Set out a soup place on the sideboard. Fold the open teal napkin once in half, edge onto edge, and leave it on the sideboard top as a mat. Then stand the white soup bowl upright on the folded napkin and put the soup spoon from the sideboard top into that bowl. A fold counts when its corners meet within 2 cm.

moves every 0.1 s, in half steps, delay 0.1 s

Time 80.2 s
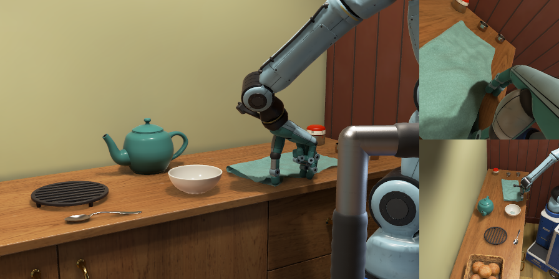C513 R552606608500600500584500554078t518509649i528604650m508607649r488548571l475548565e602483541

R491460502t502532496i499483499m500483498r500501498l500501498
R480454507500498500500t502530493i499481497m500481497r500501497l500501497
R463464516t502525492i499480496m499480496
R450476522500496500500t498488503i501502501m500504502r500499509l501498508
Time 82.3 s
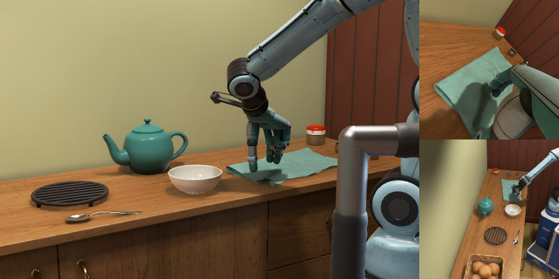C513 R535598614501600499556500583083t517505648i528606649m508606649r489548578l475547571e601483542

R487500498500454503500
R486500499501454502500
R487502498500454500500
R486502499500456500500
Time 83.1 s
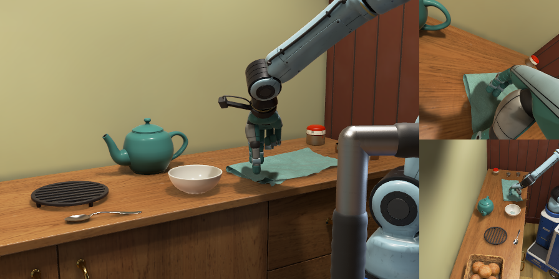C513 R530599614501600500506500600084t517505648i528606649m508607649r489548578l475547571e611483536

R487502498501456502500
R486500499501454502500
R487502498500454500500
R487500498498456501500
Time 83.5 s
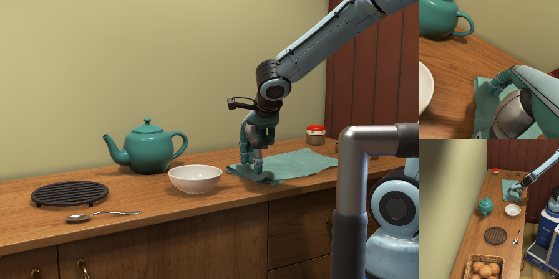C513 R528599613501600500479500598084t517505648i528606649m508607649r489548578l475547571e614483533

R486500499498456501500
R487502498498456501500
R487500500501458502500
R490502501501462502500
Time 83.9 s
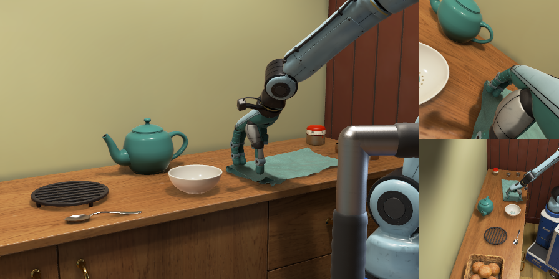C513 R525599613501600499454501589084t517505648i528607649m508607649r489548578l475547571e614482532

R492500499501470502500
R494502500500480500500
R496500501500488500500
R498500501
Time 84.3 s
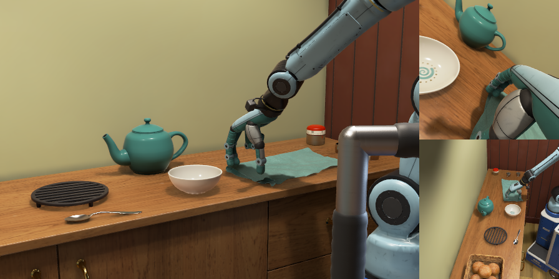C513 R524599613501600500438500578084t517505648i528607649m508607649r489548578l475547571e613480532

hold
hold
hold
R497508503i500498500m500498500
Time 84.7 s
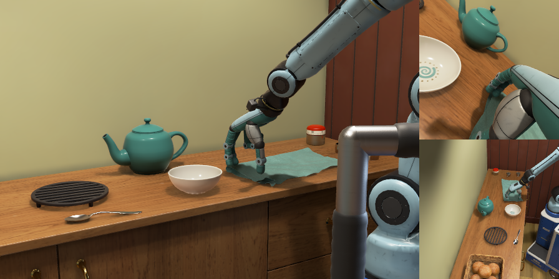C513 R523599613501600500436500577084t517505648i528607649m508607649r489548578l475547571e612480532

R494516505501498502500t500504500i500494500m500495500
R494524508t501508500m500495500
R494524508t500503500i500495500m500495500
R497522505t500503500i500496500m500495500
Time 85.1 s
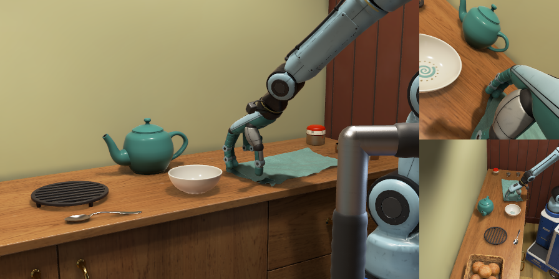C513 R523601614500600500435500576076t518508648i528602649m507603649r489548578l475547571e610480534

R497518503t500503500
R500516500
R500516500t500500499i500499500m500499500
Rt500506500i500495500m500496500r500500499l500500498
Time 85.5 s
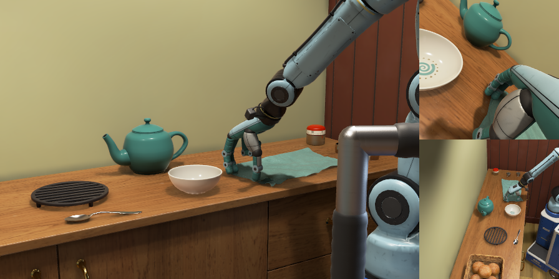C513 R522605615500600500435500576068t518512648i528598649m507598649r489548578l475547571e608480536

Rt500499500i501500500m500499500r500499500l500500499
Rt500505500i500498500m500497500r500500499
Rt500506500i500497500m500496500r500500497l500501498
Rt500505500i500497500m500497500l501500497
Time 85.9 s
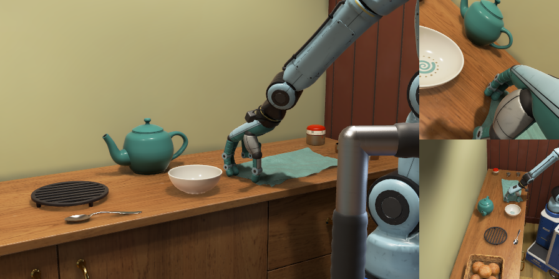C513 R522606615500600501435499576064t518514648i528596649m507596649r489548578l475546570e607481536

Ri500498500m500498500r500500496l501500497
Rt500501500i500498500m500498500l500500498
R503502497t500498500i500502500m500502500r499501499l500501500
R506502495t500488501i500512501m500512501r499500502l500500502
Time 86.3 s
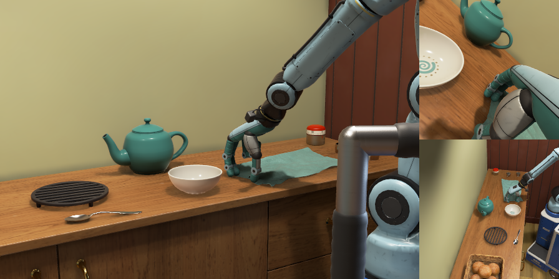C513 R522606615500600501435500576056t518519648i528592649m507593649r489548573l475547566e607481536

R508502494t500481500i500520500m500519500r500499503l500500503
R508502494t500481500i500517500m500518500r500499503
R506502492t500485498m500515499r500500503l500500502
R506502492t500491499m500510500
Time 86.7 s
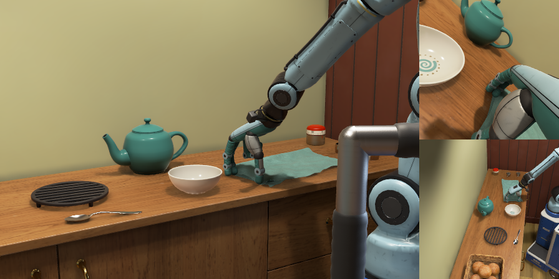C513 R523606614500600501435499576090t518502649i528611650m507609649r488547576l474547569e608481535

R505502493m500506500
R505502493t500501500i500502500l501499501
R505502493t500508501i500499500m500496500l501500500e509506492
R505500493t501515502i500495501m500491501r500501497l500500498e509508492
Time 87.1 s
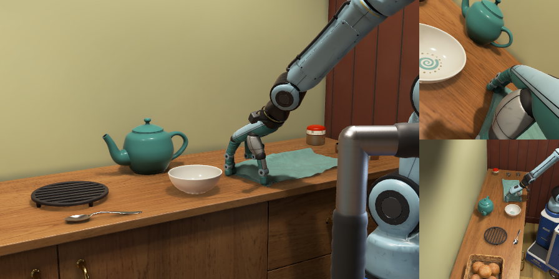C513 R524606613500600501435499576104t518494648i528614650m508618649r488548578l475547571e610481534

R505500493t501521501i499491501m500487500r500500496l501500497e509508492
R505502493t501516501m500491500l501500497
Rt500507500r500500497l501501497
Rt500502499i500498499m500498500r500500497l501501497
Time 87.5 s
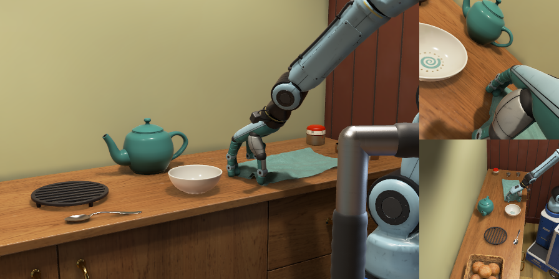C513 R525606611500600500435500576078t518511649i528607651m507607649r488548575l475547568e611482533

Rt500499499i501499499m500499500r500500497l500500497
Rm500499500r500501497l500500497
Rt501500500i500498500m500497500l500501498
Rr500502500l500501500
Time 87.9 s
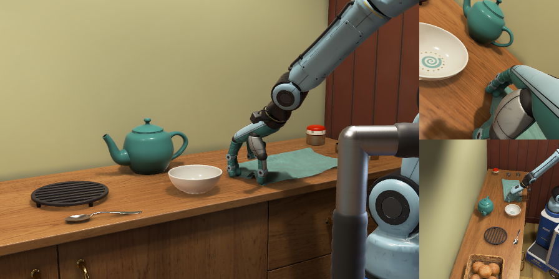C513 R525606611500600500435500576076t517511648i528605650m507605649r488548571l475547564e611482533

Rr500501502l500500502
Rt500499500r500500503l500499503
Rr500499503l501499503
R503498500l500500502
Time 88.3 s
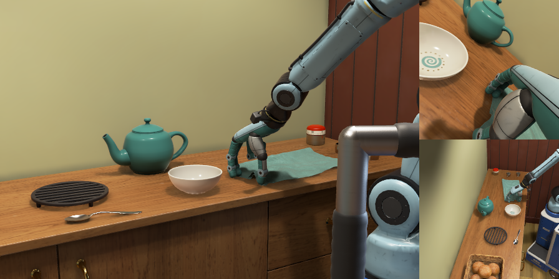C513 R525606611500600500435500576074t518511648i528603650m507603649r489549573l474548566e611482533

R503488500r499500502l500500502
R502476499t500497500i500501499m500501500r499500502l500499503
R500468500m500501500r500500502l501499503
R502462496r500500502
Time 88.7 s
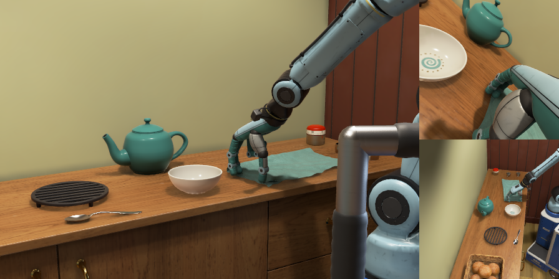C513 R525604611500600500435500576076t517509648i528603649m507603649r488548576l474547569e612482532

R505458493r500500502
R508456488l500500501
R507460486
R505470488
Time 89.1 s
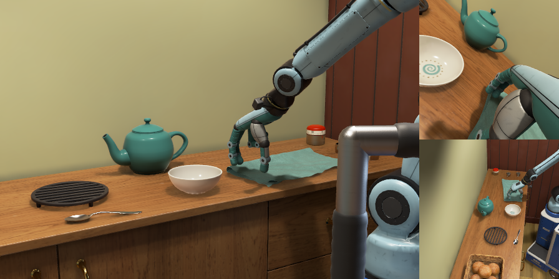C513 R526597610500600501435499576078t517508648i528604649m507604649r488548578l475546571e617482528

hold
hold
R500498500
hold
hold
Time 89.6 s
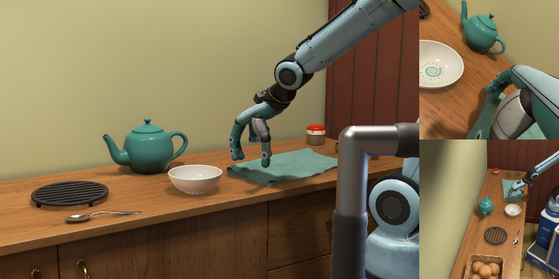C513 R527594609500600501435500576078t517508648i528604649m507604649r488548578l474546571e620482525

R515498511i500498500m500499500
R532496522501500502500t500504500i500494500m500496500
R558494540t500507500i500491500m500492500e500508466
R577492553503498503500t500510500i500490500m500490500e494512456
R591490564504498505500t500511500i500490500m500489500e484520451
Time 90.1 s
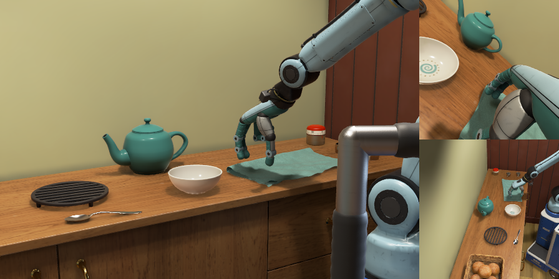C513 R531593612499600501435499576069t518512648i528598649m507599649r488548578l474546571e620482523

R600490567505498503500t500510500i500490500m500489500e474522454
R604490572505498503500t500508500i500496500m500495500
R608492574507496502500t500503500i500497500m500496500
R609494575507496502500t500499500i500501500m500500501
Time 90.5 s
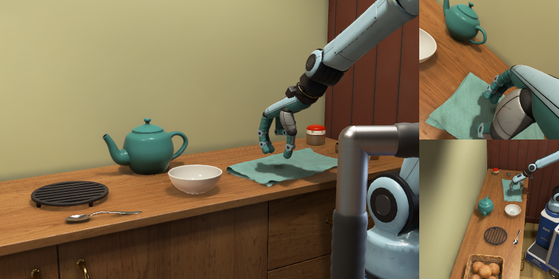C513 R547592623497600502434496575045t518524648i528586649m507587649r488548578l474546571e616486515

R609496575507496502500t500504499i500497500m500497500l501500499
R609500575505498503500t500501500i501500500m500499500l501500500
R610504577505498503500t500503499m500498499
R609508575505498503500t500500501i500500501m501500500
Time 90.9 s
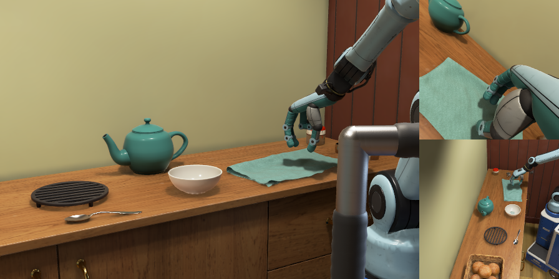C513 R566591636494600505433492574040t518527648i528585649m507585649r488548578l475546571e607488517

R609510575507498502500t500500501i500499500m500501500
R609512575t500499500m500501500
R608514574504498502500
R602514570504498502500t500500499
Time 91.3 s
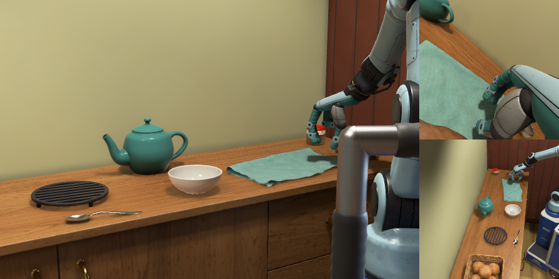C513 R584592649491599508432488573040t518527648i528584649m508585649r488548578l475546571e602489529

R593514563504498502500
R574512550504498502500
R554510535
R530506519
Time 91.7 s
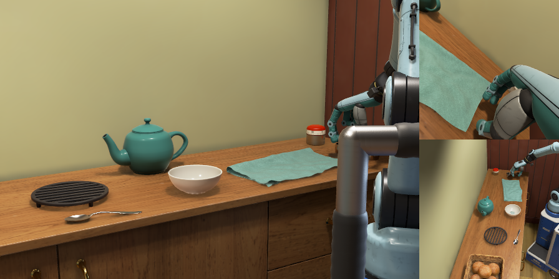C513 R600595660489599510432485571040t518527648i528584649m508585649r488548578l475546571e604490544

R513500510
hold
hold
R500500500
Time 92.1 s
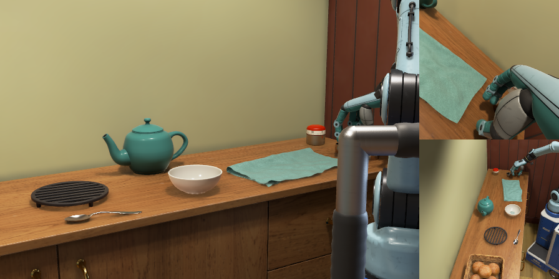C513 R604595662489599511431485571040t518527648i528584649m508585649r488548578l475546571e606490547

hold
R493504495
R483510486
R471518475
R464524470
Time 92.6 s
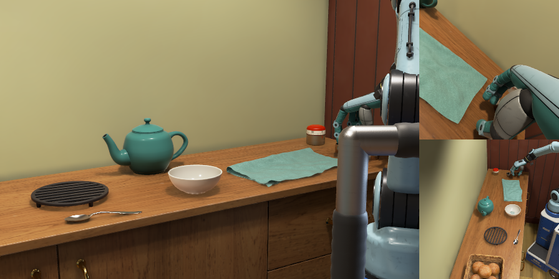C513 R603596662489599511431485571040t518527648i528584649m508585649r488548578l475546571e605490547

R467526470
R476524478
R485524486
R493522495
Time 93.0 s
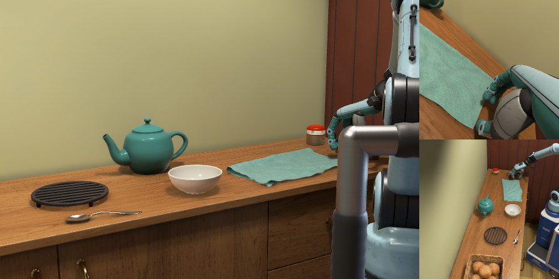C513 R598600657489599511431485571040t518527648i528584649m508585649r488548578l475546571e604491543

R497524497
R499522498
R500518500
R500510500
